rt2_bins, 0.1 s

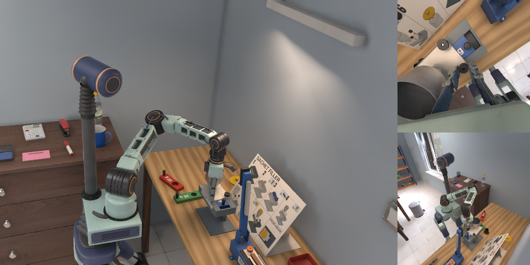R 442 -21 965, -1 0 -100, -37 -93 0, 27. Base. Camera -210 -1370 2099, 33 81 -48, 94 -33 9

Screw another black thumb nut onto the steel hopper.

0 128 128 128 129 128 118 187 128 128 128
